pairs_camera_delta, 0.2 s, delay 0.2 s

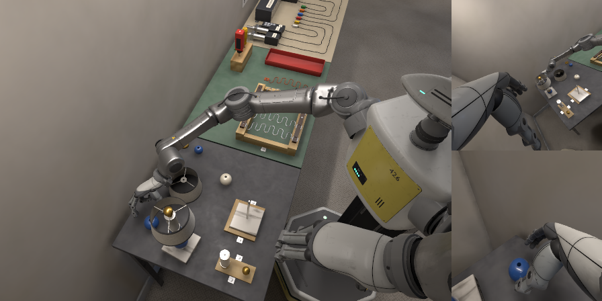R -296 237 1148, 3 92 39, -100 4 -2, 80, tips 11 3 134, 26 99 135, 7 99 135, -11 44 72. L 155 174 473, 1 58 82, 89 37 -28, 104, tips 9 10 133, 25 -112 135, 6 -113 135, -11 -113 131. Base. Camera 1915, -1 -58 -82

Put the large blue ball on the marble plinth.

R: position x=+0 y=+18 z=+14 grip=-18 thumb thumb_x=+2 thumb_y=+10 thumb_z=+0 index index_x=+0 index_y=-11 index_z=+0 middle middle_x=+0 middle_y=-10 middle_z=+0 ring ring_x=+0 ring_y=+0 ring_z=-1 | L: position x=+0 y=+0 z=+1 | base forward=+0 left=+0 turn_left=+0.0
